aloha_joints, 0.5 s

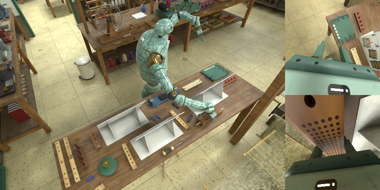R joints 57 45 -50 53 103 -74 -30, 603 -408 32, 30 30 -90, -70 71 0, 58. L joints 136 70 -109 127 117 -101 -83, 457 315 358, 46 6 -88, 16 -99 2, 46. Torso joints 323. Base. Camera 289 -1350 1279, -20 64 -74, 97 24 -6
[2.376, 1.214, -1.897, 2.209, 2.050, -1.760, -1.457, 0.42, 0.991, 0.791, -0.877, 0.934, 1.802, -1.290, -0.518, 0.53, 0.323, 0.000, 0.000, 0.000]

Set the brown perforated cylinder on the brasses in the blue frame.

[2.376, 1.215, -1.897, 2.210, 2.049, -1.760, -1.457, 0.42, 1.152, 0.862, -0.910, 1.053, 1.890, -1.485, -0.324, 0.43, 0.323, 0.000, 0.000, 0.000]
